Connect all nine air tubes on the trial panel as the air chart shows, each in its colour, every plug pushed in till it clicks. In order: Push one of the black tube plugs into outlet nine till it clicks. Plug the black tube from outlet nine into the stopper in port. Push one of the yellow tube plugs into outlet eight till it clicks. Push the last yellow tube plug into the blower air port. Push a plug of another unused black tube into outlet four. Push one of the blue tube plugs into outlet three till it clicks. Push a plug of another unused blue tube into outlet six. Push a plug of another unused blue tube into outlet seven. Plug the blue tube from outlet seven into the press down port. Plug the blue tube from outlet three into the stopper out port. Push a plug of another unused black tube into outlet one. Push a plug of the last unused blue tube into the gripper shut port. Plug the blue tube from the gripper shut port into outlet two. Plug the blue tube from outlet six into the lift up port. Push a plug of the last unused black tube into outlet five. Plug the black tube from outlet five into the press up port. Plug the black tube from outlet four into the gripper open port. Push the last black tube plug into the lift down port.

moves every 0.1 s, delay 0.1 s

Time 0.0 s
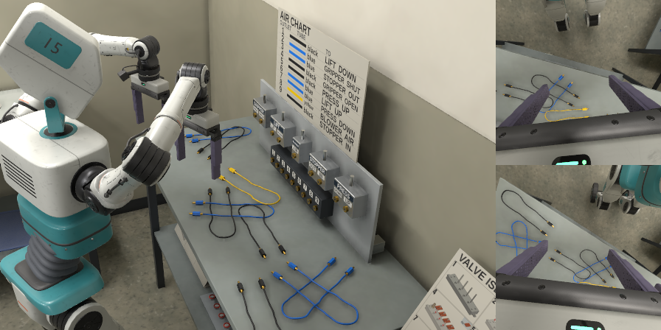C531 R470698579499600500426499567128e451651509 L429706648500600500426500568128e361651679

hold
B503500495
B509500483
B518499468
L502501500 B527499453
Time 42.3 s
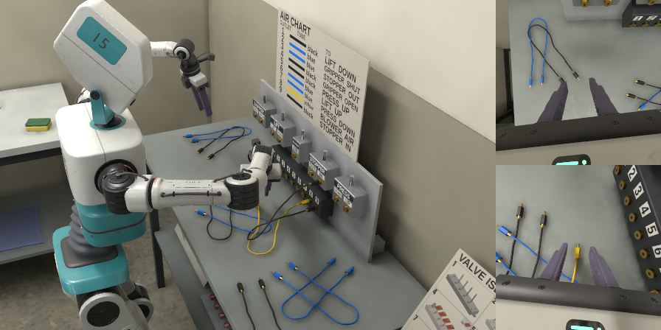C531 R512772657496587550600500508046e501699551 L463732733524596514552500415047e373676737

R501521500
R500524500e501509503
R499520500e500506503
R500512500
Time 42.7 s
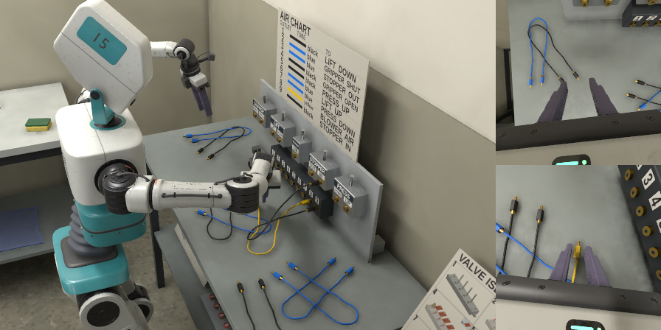C531 R512781657496587550600501508022e501702552 L463732733524596514552500415047e373676737

R501506499
hold
R500500500
R500500500500500500478
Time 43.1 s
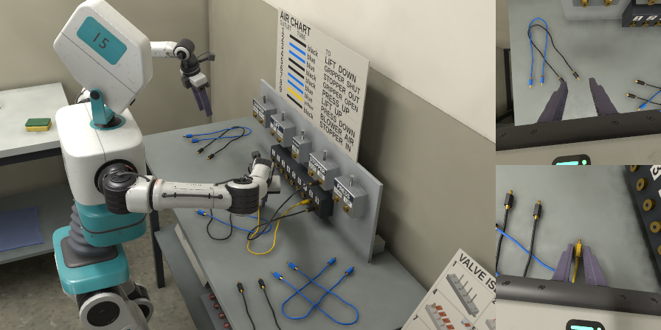C531 R512784657496587550600500508022e501704553 L463732733524596514552500415047e373676737

hold
hold
hold
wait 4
R500491500
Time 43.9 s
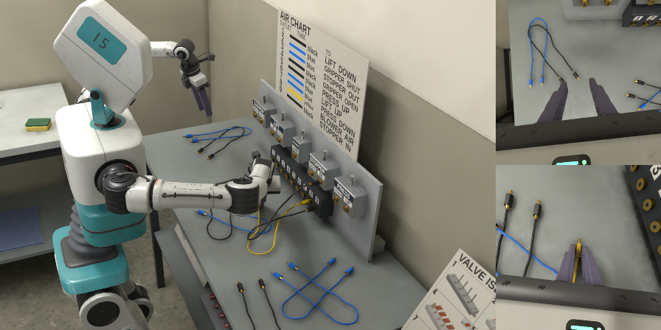C531 R512784657496587550600500508014e501704553 L463732733524596514552500415047e373676737

R500480500500502500500
R501468501500508500500 L500500500
R501461501500516500500
R503460502501523500500
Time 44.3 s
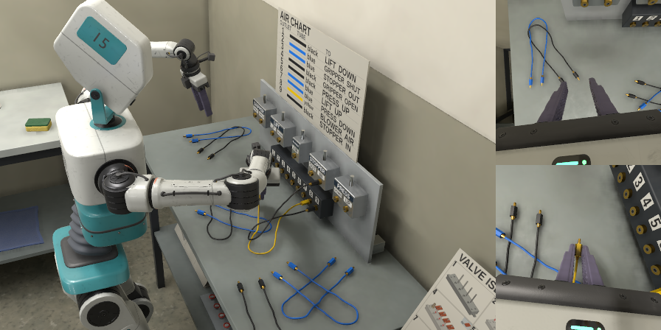C531 R513774657500586550600500499014e501699551 L463732733524596514552500415047e373676737

R504463502501527500500
R505465503501529500500
R507467504500530500500e493468516
R508468505500530500500e491468522
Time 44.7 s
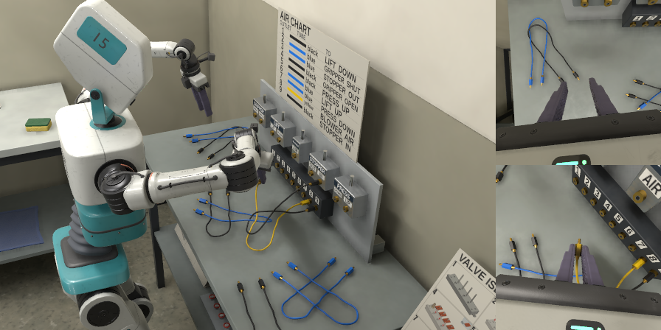C531 R515758658521586547591500459014e499685552 L463732733524596514552500415047e374676737

R509469505501531500500
R511469506501531499500
R515470508500529499500
R520480510500526500500
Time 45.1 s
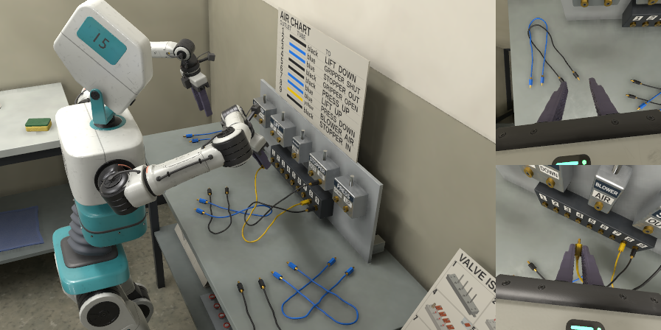C531 R519744661540585534564500423014e494673563 L463732733524596514552500415047e374676737

R525492512501523500500
R529503512501514499500
R528508511500506499500
R521507508
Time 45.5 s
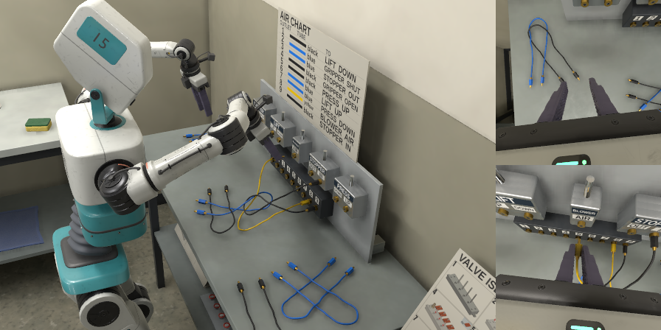C531 R530741666548585521540500408014e491672577 L463732733524596514552500415047e374676737

R513503506
R506500503
hold
R500500500
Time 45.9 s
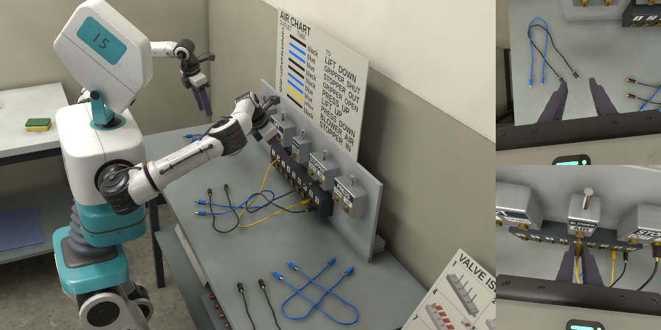C531 R535743668548585521539500408014e491675581 L463732733524596514552500415047e373676737

hold
hold
hold
hold
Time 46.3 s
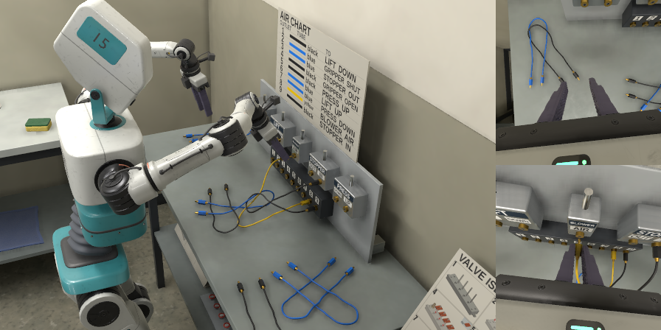C531 R535743668549585521539500408014e491675581 L463732733524596514552500415047e373676737

hold
R501500500
R502500501
R504500502
